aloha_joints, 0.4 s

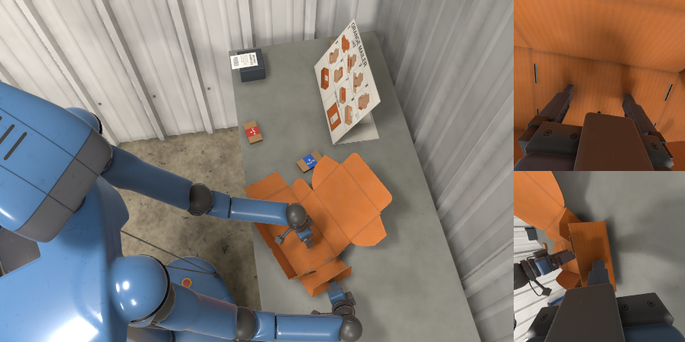R joints 29 22 64 46 -93 -25, 558 -301 853, 26 68 -68, 2 -71 -70, 0. L joints -32 36 43 -5 -71 33, 576 -72 797, 16 0 -99, 0 -100 0, 93. Torso joints 725. Base. Camera 237 -562 2404, 17 44 -88, 88 -47 -6
[-0.557, 0.621, 0.749, -0.090, -1.239, 0.582, 0.99, 0.512, 0.383, 1.110, 0.808, -1.623, -0.435, 0.00, 0.725, 0.000, 0.000, 0.000]

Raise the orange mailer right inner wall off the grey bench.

[-0.559, 0.642, 0.676, -0.109, -1.199, 0.598, 1.00, 0.373, 0.273, 1.365, 0.825, -1.623, -0.234, 0.00, 0.724, 0.000, 0.000, 0.000]
